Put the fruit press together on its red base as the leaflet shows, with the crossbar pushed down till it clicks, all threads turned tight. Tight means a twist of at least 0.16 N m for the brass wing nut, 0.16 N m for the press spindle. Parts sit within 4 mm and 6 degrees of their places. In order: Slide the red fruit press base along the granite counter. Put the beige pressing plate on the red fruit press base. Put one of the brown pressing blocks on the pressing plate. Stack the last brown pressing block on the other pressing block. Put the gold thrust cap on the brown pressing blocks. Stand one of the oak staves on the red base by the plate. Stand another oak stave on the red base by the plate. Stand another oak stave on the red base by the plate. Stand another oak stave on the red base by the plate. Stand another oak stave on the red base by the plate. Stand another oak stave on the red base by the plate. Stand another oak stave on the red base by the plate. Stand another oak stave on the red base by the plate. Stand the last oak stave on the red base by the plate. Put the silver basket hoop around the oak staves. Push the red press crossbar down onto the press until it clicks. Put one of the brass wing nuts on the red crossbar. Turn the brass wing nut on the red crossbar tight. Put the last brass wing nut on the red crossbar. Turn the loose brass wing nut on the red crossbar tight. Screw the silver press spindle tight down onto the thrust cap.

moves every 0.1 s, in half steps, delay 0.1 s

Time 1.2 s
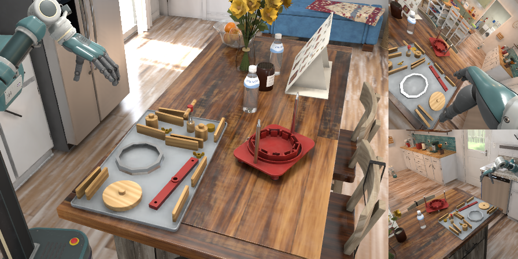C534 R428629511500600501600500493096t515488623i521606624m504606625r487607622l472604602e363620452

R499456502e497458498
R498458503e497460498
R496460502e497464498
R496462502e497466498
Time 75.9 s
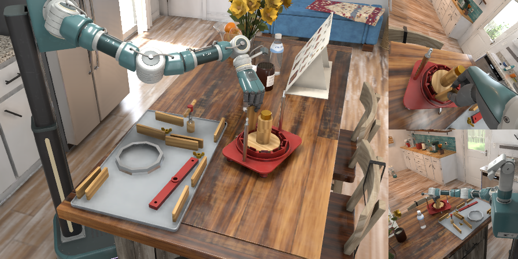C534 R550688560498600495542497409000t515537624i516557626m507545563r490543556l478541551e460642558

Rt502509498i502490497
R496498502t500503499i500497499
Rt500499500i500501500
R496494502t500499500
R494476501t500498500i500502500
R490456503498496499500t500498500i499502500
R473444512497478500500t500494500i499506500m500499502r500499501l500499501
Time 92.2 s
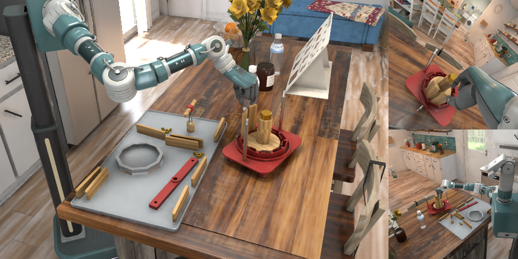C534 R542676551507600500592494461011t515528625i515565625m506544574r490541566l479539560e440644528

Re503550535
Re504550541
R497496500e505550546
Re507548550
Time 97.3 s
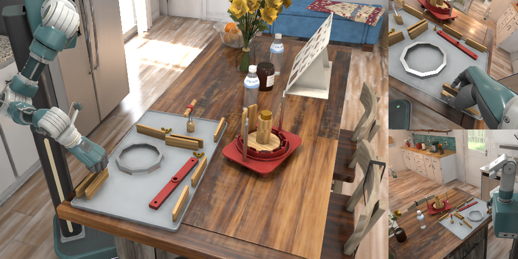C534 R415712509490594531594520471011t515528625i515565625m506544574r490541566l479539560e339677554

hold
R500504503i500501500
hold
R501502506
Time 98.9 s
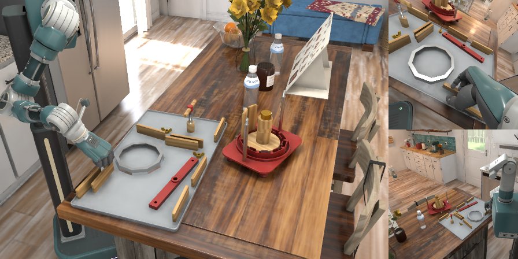C534 R418712518490595531594519471011t515528625i515565626m506544575r490541566l479539560e339679559

hold
hold
Ri499505500
R502498504500500500500
R504480505498502496500
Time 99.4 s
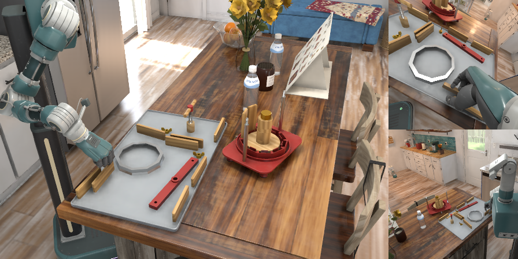C534 R418712518490595531594519471011t515528625i515565625m506544575r490541566l479539560e339679559

R510468507497504490500
R515480507493506482500i500498500
R520500507491506478500i500497500
R514520508494504485500
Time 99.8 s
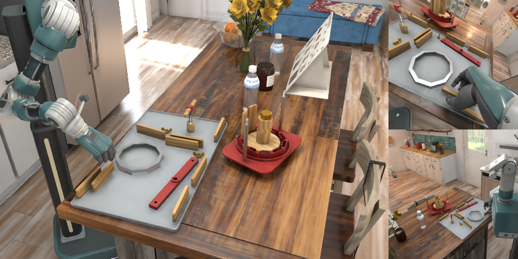C534 R421708518501596528594509468013t515528625i515568626m506544575r490541566l479539560e338681564

R509528504496502492500i500498500e497502518
R504520501e495496504
Re497498498
R500500503
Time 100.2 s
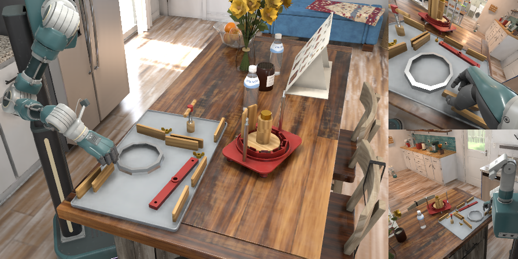C534 R423713519506596526594503466012t515528625i515566626m506544575r490541566l479539560e338681567

hold
R502502504
R502514504500498500500e489490492
R500524503e481484488
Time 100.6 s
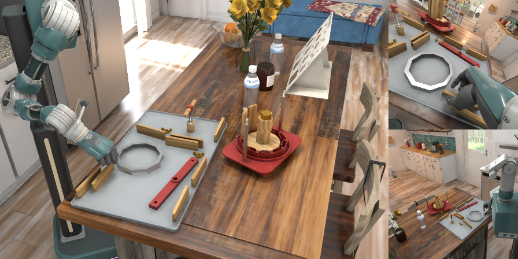C534 R423713519506596526594503466012t515528625i515566626m506544575r490541566l479539560e337680566

R499528502e489492494
R500524503
R502518504
R502512504
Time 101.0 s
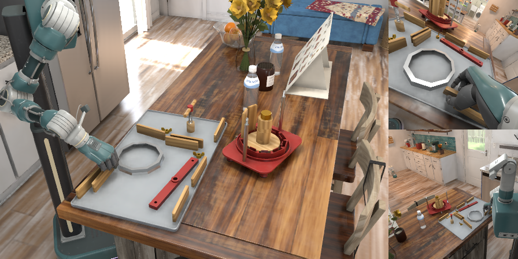C534 R422719519506596526594503467012t515528625i515566626m506544575r490541566l479539560e336679566

R500506503
R500502503
hold
hold
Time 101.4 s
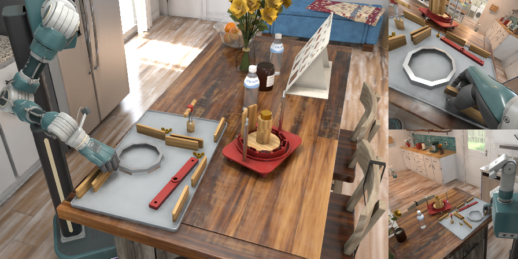C534 R423720519506596526594503467012t515528625i515566626m506544575r490541566l479539560e336679567

Rt500504500i501495500
Rt500505500i501494500
Rt500505500i501494500
Rt500505500i501494500
Rt500505500i501494500
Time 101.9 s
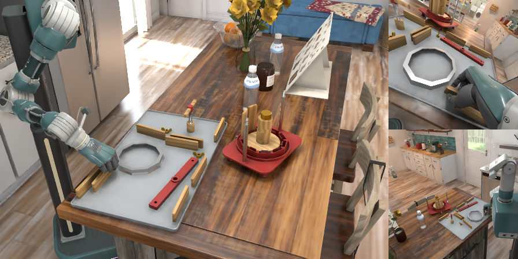C534 R423720519506596526594503467003t515534625i516559626m506544575r490541566l479539560e336679567

Rt499505500i500494500
Rt500501499i500497499
Rt500503498i500496498m500500498r500500499l500501499
R502496501m500500497r500500498l500501498
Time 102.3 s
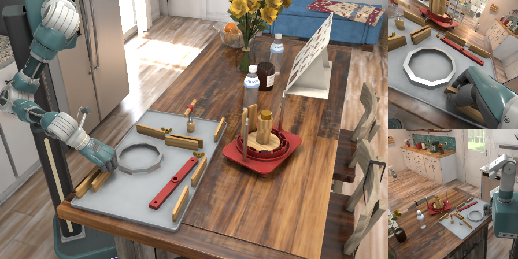C534 R423720519506596526594503467001t515534625i516557626m506544574r490541565l479539560e336679567

R500482503
R500464503m500500498r500500498l501500498
R502448504
R502434504501500498500
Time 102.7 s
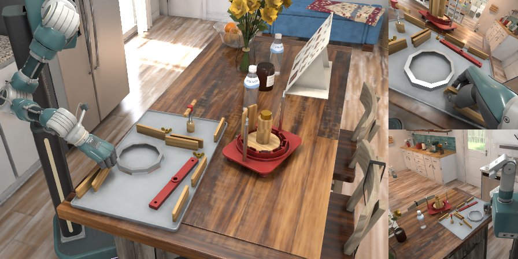C534 R423713519506596526594503467000t515535624i516557625m506544571r490541563l479539557e334678565

R500426503503500500500
R500424503503500500500
R500426503
R500434503503500500500
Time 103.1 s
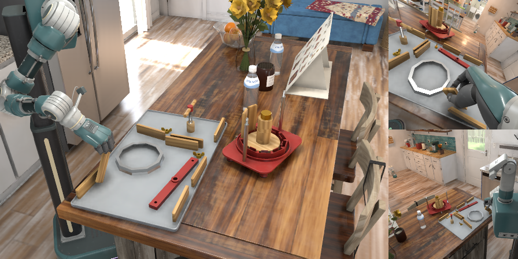C534 R422697519507596527594503467000t515535624i516557625m506544571r490541563l479539557e332674558

R502446504
R502456504501498498500
R500468503501498498500e505496486
R500480503
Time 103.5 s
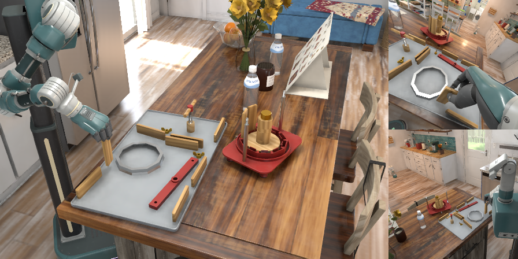C534 R422687519508596528594502467000t515535624i516556625m506544571r490541563l479539557e332671553

R502490504
hold
hold
hold
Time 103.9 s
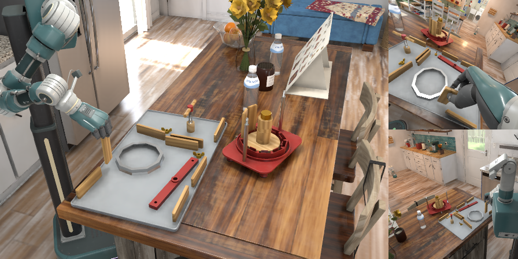C534 R423686519508596528594502467000t515535624i516556625m506544571r490541563l479539557e333671553

R502500501503500500500
R500500500511500496500
R501500498520500493500
R500502497524500491500
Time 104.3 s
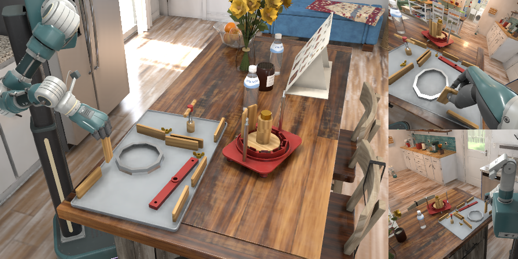C534 R423686519510593536595502467000t515535624i516556625m506544571r490541563l479539557e333672553

R500502497524500491500
R498502499526500492500
R500502500524500491500
R500502500515500494500
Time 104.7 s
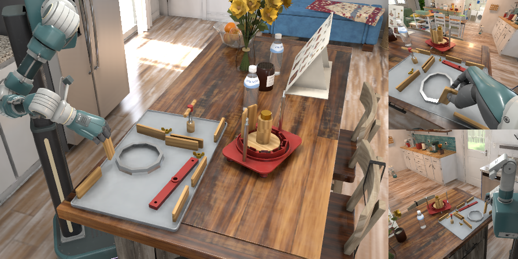C534 R422686519517583553595502468000t515535624i516557625m506544571r490541563l479539557e335673552

hold
hold
hold
hold
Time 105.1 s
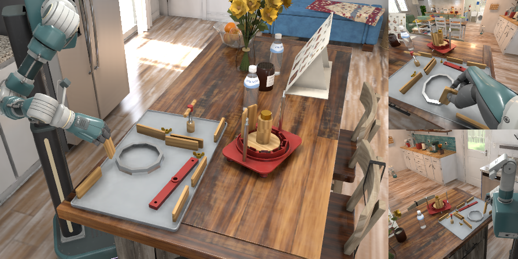C534 R422686519517582555595501468000t515535624i516557625m506544571r490541563l479539557e335673553

R502500501503500500500
R502500501512500497500
R501502498520500493500
R500504497524500491500
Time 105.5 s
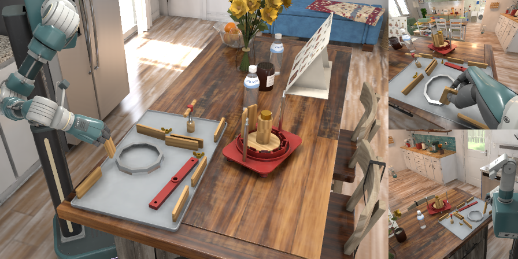C534 R422686518520576561595502468000t515535624i516557625m506544571r490541563l479539557e337674552

R500502500523500493500
R502500501515500497500
hold
hold
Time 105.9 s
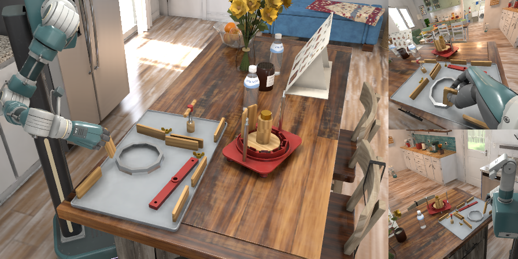C534 R422686518522568570595502468000t515535624i516557625m506544571r490541563l479539557e338675552

hold
R500498503t501507499i501493498m500500499r500500499l500501499
R502496501t502511497i502489496m500500497r500500497l500500498
Rt502512497
Ri502489496m500500497r500500497l500500498
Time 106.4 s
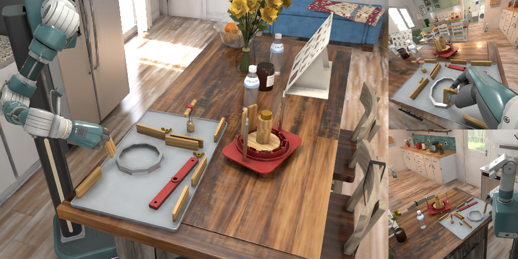C534 R422686518522568570595502468000t515536624i516556625m506544569r490541561l479540556e338675551

Rm500500497r500501497l501501498
Rm500500497l501501498
Rm500500497r500501498l500501498
Re524520505
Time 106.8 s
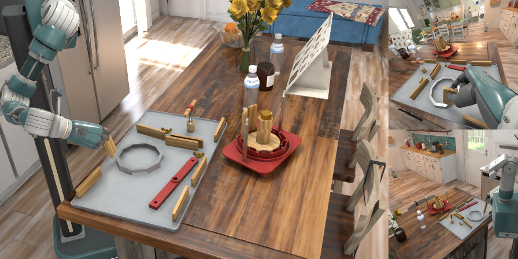C534 R422686518522568570595502468000t515536624i516556625m507544566r490541558l479540553e338675551

Rm500500497r499501498l500501498e543538513
Re552540514
Re553536513
R503492502e554532508
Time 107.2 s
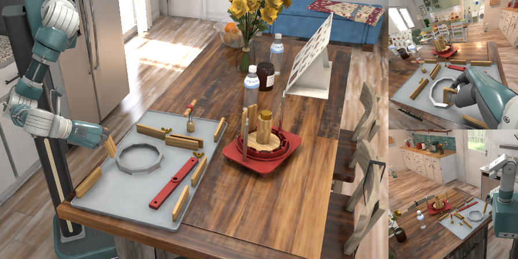C534 R423686518522568570595502468000t515536624i516556625m507544563r490542556l478542551e348683555

R513474502500502500500e546522495
R532454504497504500500e536506479
R558440506496508502500e535498464
R584430509496512502500e545496454
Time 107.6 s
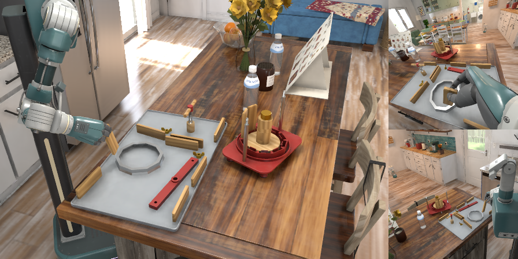C534 R427679518524569569594502466000t515536624i516556625m507544563r490542556l478542551e357686552

R602430512493514502500e556494447
R609432512493516502500
R612436512493518502500
R614440512494518501500
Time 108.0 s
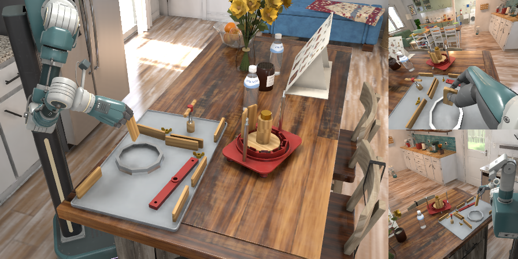C534 R450665520529572562590502456000t515536624i516556625m507544563r490542556l478542551e370683540

R616444513494518501500
R616446513493518502500
R619448512493518502500
R619452512493518502500
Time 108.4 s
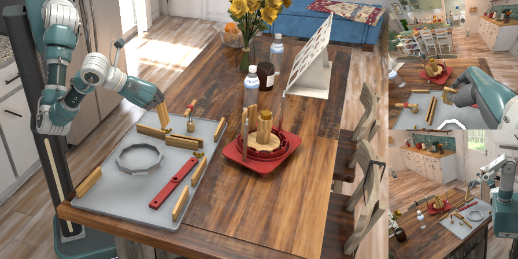C534 R476653521535576555583502444000t515536624i516556625m507544563r490542556l478542551e387675527

R620456511493520502500
R620458511493520502500
R622462512494520505500
R619466512494518505500
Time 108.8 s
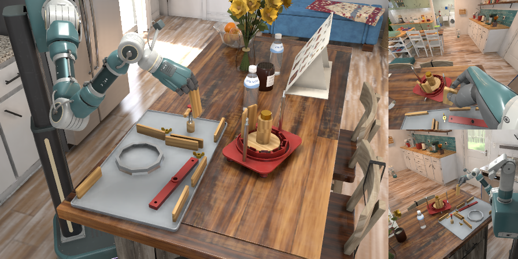C534 R502644523539580545574501433000t515536624i516556625m507544563r490542556l478542551e406659517

R610472511495518504500
R598478510496516502500
R584484509496514502500
R569490505496512502500
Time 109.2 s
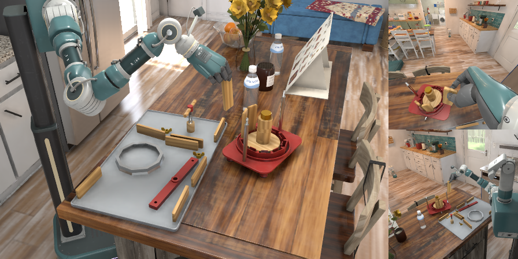C534 R526639525541583537566501425000t515536624i516556625m507544563r490542556l478542551e420638512

R562492502499512502500
R560494500499512502500e567498538
R576500503496512502500e594532574
R600508508496514502500e616534606
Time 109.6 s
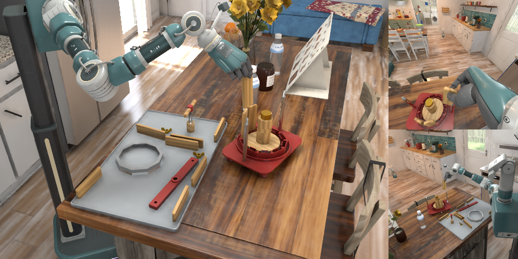C534 R541637524543585531559501419000t515536624i516556625m507544563r490542556l478542551e435636520

R612524515496516505500
R605550517495516506500
R582578512495514504500
R547606508497508500500
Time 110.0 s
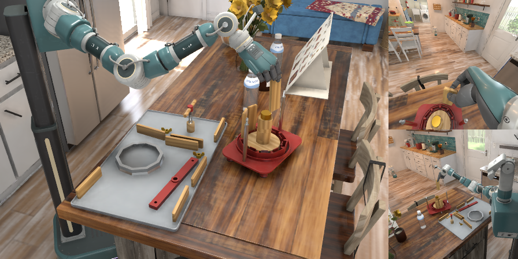C534 R564646526542587525550501413000t515536624i516556625m507544563r490542556l478542551e454635541

R516618505
R502618504
R496600505
R497572508
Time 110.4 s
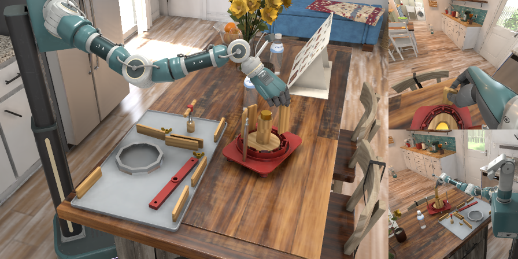C534 R569670526542588523547500412000t515536624i516556625m507544563r490542556l478542551e453644544

R496540505
R496514502
hold
hold
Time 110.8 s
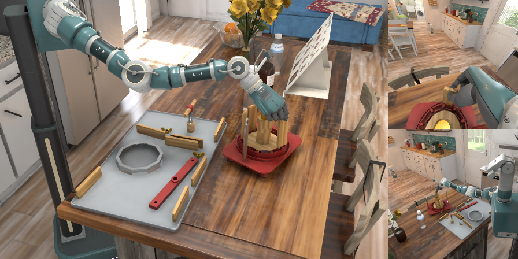C534 R569678527543588523547500412000t515536624i516556625m507544563r490542556l478542551e452646545

R495498504
hold
R495500504499502502500
R495502504
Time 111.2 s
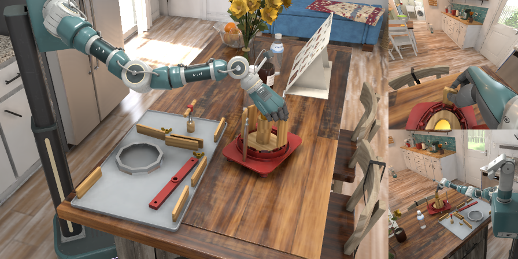C534 R569678527542588522547500412000t515536624i516556625m507544563r490542556l478542551e452646545

R495504504500500503500
R492504504499500504500
R492504504499500504500
R492504504498500503500
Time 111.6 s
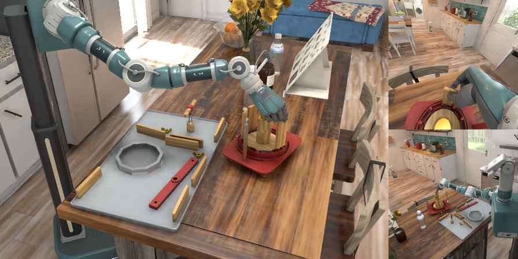C534 R568680527540589522547501412000t515536624i516556625m507544563r490542556l478542551e453645546

R492504504498500503500
R492506504
R493508502
R496508502
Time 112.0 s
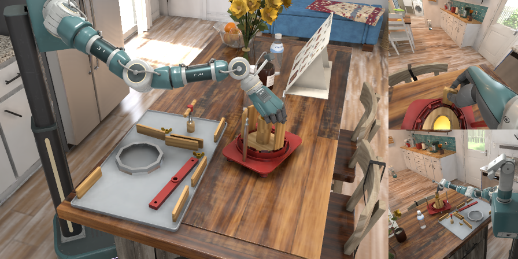C534 R567682528538590521547501412000t515536624i516556625m507544563r490542556l478542551e453646546

R496508502t502512496i501490497m500501500r500501500
R496508502
R494508501
R494508501
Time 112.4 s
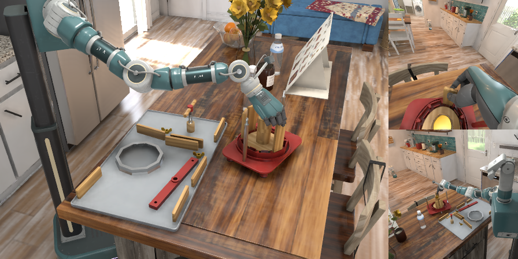C534 R567684528538590521547501412000t515536624i516556626m507545563r490543556l478542551e453647547

R494508501
R496508502
R496508502
R496506502
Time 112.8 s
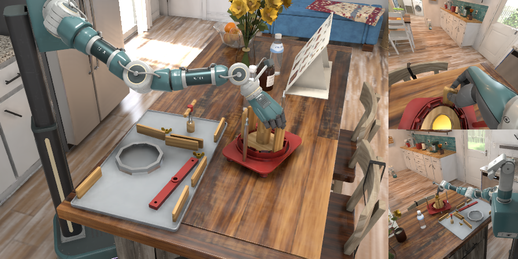C534 R567686527538590521547501412000t515536624i516556626m507545563r490543556l478542551e453647547

R495508504
R495508504
R496506502
hold
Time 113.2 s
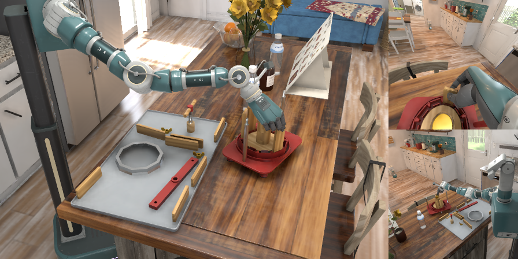C534 R567688528538590521547501412000t515536624i516556626m507545563r490543556l478542551e453648547

hold
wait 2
R493498502
R490498503
hold
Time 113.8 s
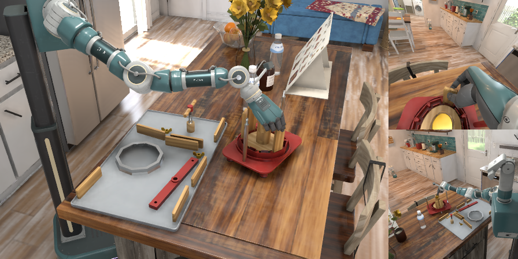C534 R567689528538590521547501412000t515536624i516556626m507545563r490543556l478542551e452648547

hold
hold
R493496502t501506498i501494498
Rt500499500i500499500
R494494501i500501500
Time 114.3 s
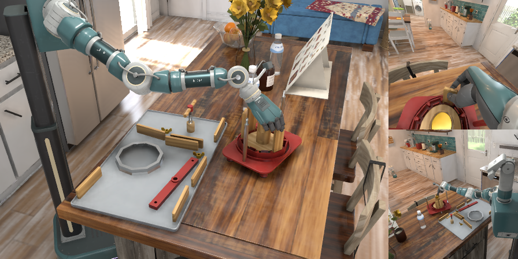C534 R567688528538590521547501412001t515535624i516557626m507545563r490543556l478542551e452649547

R496490502t500499500i500502500
R496474502t501499500i500502500
R492452501t500497500i499503500
R474424495499498502500t500493500i499508500m500498503r500498503l500500502e489482469
